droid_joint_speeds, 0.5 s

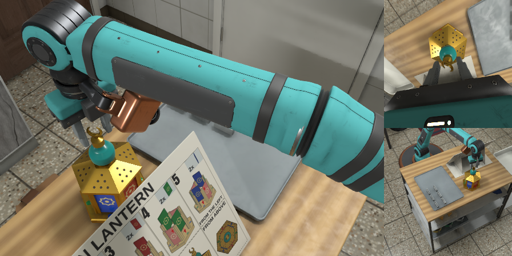R joints -30 20 67 0 93 -158, 742 399 1035, -1 0 -100, 14 -99 0, 41. Base. Camera 259 492 1581, 54 -35 -77, -56 -83 -2

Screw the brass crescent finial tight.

[0.00, -0.01, 0.01, 0.00, -0.01, -0.01, 0.99, 0.000, 0.000, 0.000]
